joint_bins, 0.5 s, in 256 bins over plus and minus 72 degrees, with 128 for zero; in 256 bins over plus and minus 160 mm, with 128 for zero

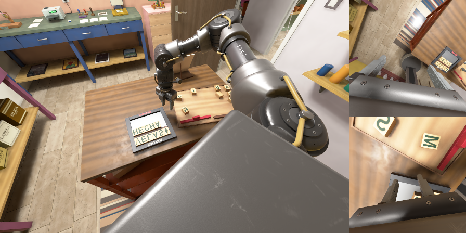R joints 98 46 -119 102 -67 2 46, 490 -362 938, 0 0 -100, -99 -15 0, 49. L joints 137 6 -144 61 -79 62 128, 584 237 1314, 1 0 -100, 0 -100 0, 110. Torso joints 797. Base. Head -43 53. Camera 88 -51 1488, 45 -41 -79, -68 -73 -1

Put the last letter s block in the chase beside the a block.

128 134 117 95 135 142 43 115 128 129 130 129 128 126 129 255 131 128 128 128 128 128
